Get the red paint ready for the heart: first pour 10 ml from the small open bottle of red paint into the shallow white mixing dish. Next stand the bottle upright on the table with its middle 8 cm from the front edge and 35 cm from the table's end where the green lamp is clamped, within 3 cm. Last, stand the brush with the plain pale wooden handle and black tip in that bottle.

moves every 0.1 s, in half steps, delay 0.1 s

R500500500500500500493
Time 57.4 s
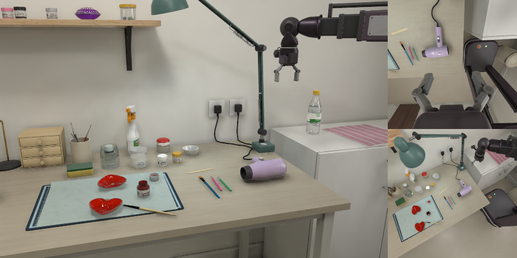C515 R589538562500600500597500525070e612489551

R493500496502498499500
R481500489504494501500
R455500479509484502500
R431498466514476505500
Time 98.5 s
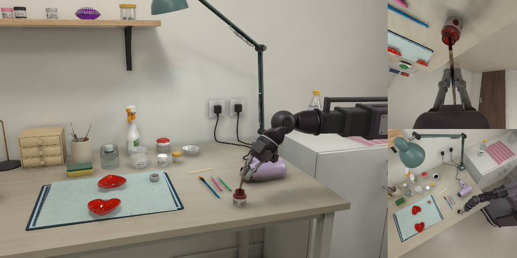C515 R540598480440576475566529431006e594560494

R500500500500500500540
R500500500500500500540
R500500500500500500540
R501500502500500500540
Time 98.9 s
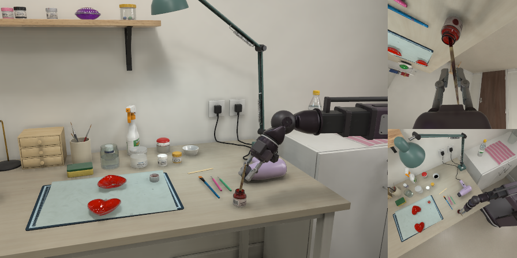C515 R540597480440576475566529431021e594560493

R501500502500500500540
R500500500500500500530
hold
hold
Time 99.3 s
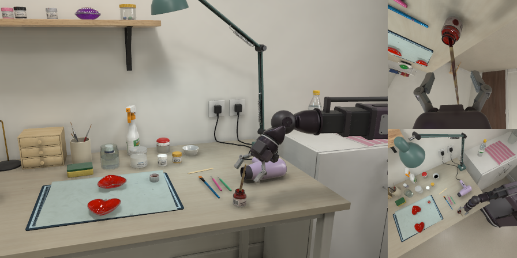C515 R540597480440576475566529431070e594560494

hold
hold
hold
R505500503
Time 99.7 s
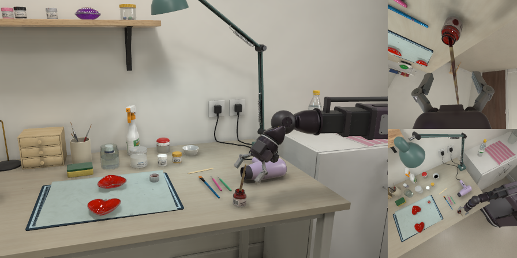C515 R540598480440576475566529431070e594560493

R512500507
R525500510
R535500516
R548500525
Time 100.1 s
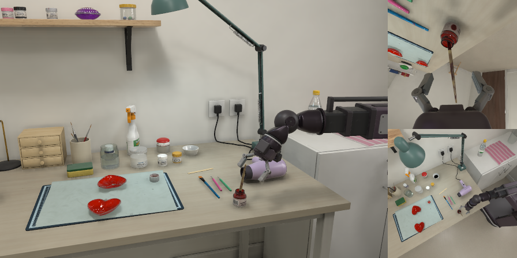C515 R543598482440576475566529431070e597560495

R554500532
R543500545
R528500559
R515500566
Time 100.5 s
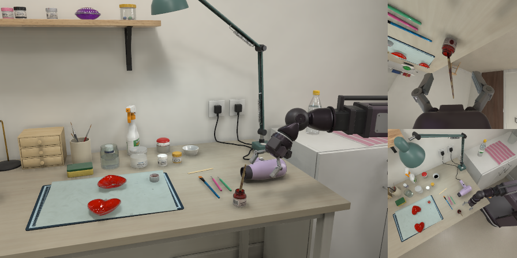C515 R553597490440576475566529431070e607560500

R510500563
R506500548
R504500530
R502500514
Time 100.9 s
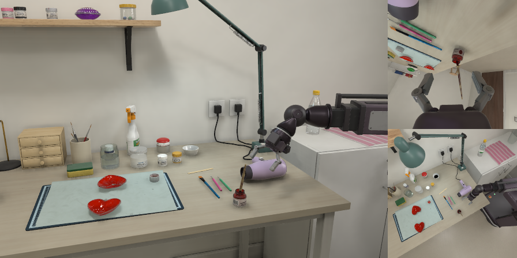C515 R555597502440576475566529431070e610560511

hold
hold
hold
hold
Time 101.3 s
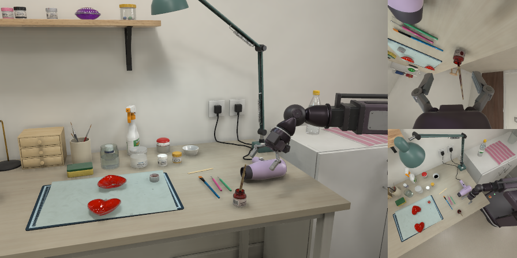C515 R556597503440576475566529431070e610560512

hold
hold
hold
hold
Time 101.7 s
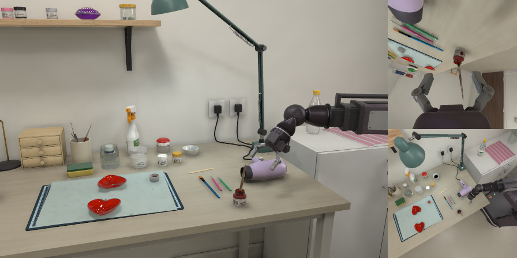C515 R555597503440576475566529431070e610560512

hold
hold
hold
hold
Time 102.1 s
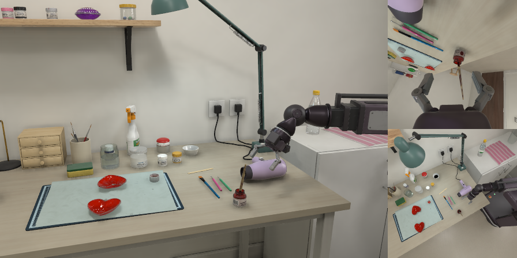C515 R555597503440576475566529431070e610560512

hold
hold
hold
hold
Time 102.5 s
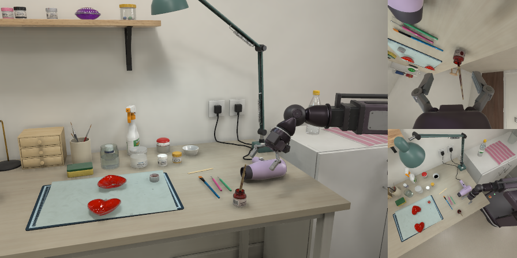C515 R555597503440576475566529431070e610560512

done
